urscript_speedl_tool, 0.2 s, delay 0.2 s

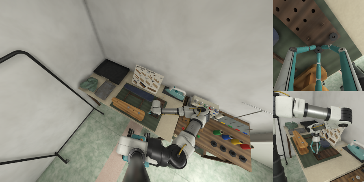R 193 1148 331, 0 100 0, -22 0 -98, 22, tips 0 -17 200, 14 9 200, -15 9 199. Base. Camera 1992, 0 87 49, 100 0 0

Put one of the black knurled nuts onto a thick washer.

speedl(in_tool([-0.026, 0.002, -0.161, 0.00, -0.02, -0.41]), a=5)
rq_move(245)
set_thumb([0.000, 0.000, 0.000])
set_index([0.000, 0.000, 0.000])
set_middle([0.000, 0.000, 0.000])
set_base([0.000, 0.000, 0.00])
